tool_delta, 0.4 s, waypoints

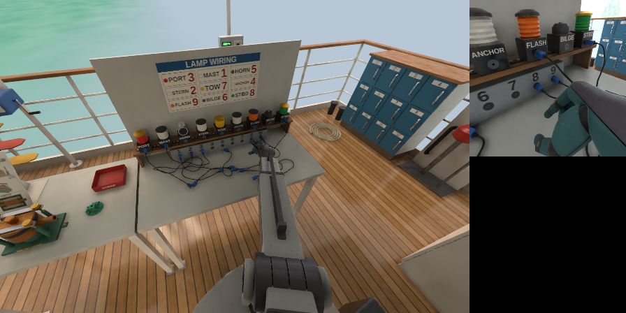R 109 759 814, -53 77 36, 56 0 83, 14, tips 14 24 122, 15 70 123, 6 36 86, -9 31 78, -18 33 70. Base. Camera 836, 0 71 71, 100 0 0

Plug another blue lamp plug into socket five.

R588472567501500499501t499499500i500500500m500500500r500500499l500499499 B500500500
